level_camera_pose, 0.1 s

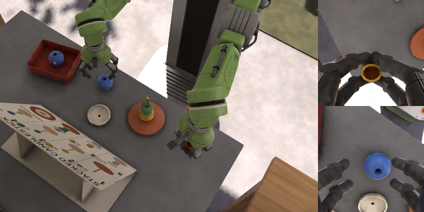R -153 994 642, 0 100 0, 100 0 -1, 60, tips 19 -38 146, 18 38 146, -18 38 146, -18 -37 146. L 135 858 322, 0 100 0, -59 0 81, 0, tips 20 6 146, 18 -8 146, -18 -7 146, -18 9 146. Base. Camera 1073, 5 89 46, 100 -5 0
R462749411500600500600500499060t500500500i500500500m500500500r500500500 L534714331500600500441500581000t500500500i500500500m500500500r500500500 B500500500

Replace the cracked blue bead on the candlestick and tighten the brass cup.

R465749409500600500600500502060 Lt499493497i500511495m500511495r500489495
